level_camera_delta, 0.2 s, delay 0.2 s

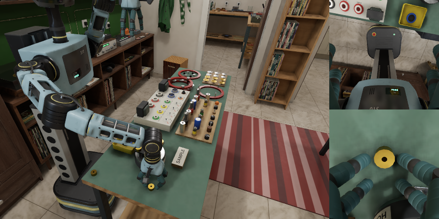R -29 661 467, -1 100 0, -97 -1 22, 30, tips 19 -23 131, 19 23 131, -19 23 131, -19 -23 131. L -129 170 852, 0 100 0, -19 0 -98, 112, tips 19 66 131, 19 -66 131, -19 -66 131, -19 66 131. Base. Camera 680, 2 56 83, 100 -3 0

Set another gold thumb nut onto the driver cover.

R500504500500500500494t500504500i500495500m500495500r500504500 L500500500500500500500 B500500500
